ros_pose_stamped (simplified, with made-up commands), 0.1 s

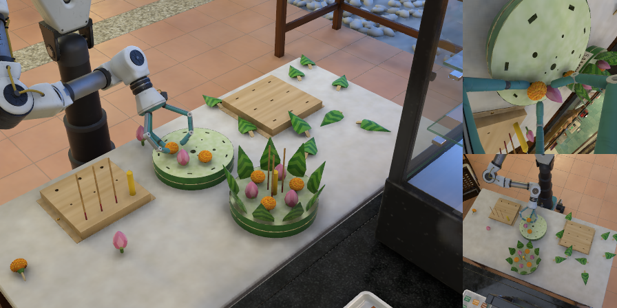R 480 23 48, 66 -1 -75, 75 0 66, 45, tips 0 -28 166, 26 15 167, -26 15 167. Base. Camera 1524 -712 1056, -58 52 -62, 67 74 -1
pose: {position: {x: 0.4799, y: 0.0231, z: 0.0482}, orientation: {x: 0.664, y: 0.660, z: 0.247, w: 0.250}}
gripper: {position: 0.0453}
thumb: {thumb_x: 0.0000, thumb_y: -0.0278, thumb_z: 0.1659}
index: {index_x: 0.0255, index_y: 0.0147, index_z: 0.1672}
middle: {middle_x: -0.0259, middle_y: 0.0150, middle_z: 0.1672}
base: {forward: 0.0000, left: 0.0000, turn_left: 0.000}

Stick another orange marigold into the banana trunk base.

pose: {position: {x: 0.4726, y: 0.0233, z: 0.0493}, orientation: {x: 0.662, y: 0.660, z: 0.248, w: 0.252}}
gripper: {position: 0.0508}
thumb: {thumb_x: 0.0000, thumb_y: -0.0413, thumb_z: 0.1709}
index: {index_x: 0.0261, index_y: 0.0148, index_z: 0.1671}
middle: {middle_x: -0.0259, middle_y: 0.0154, middle_z: 0.1671}
base: {forward: -0.0001, left: 0.0000, turn_left: 0.000}
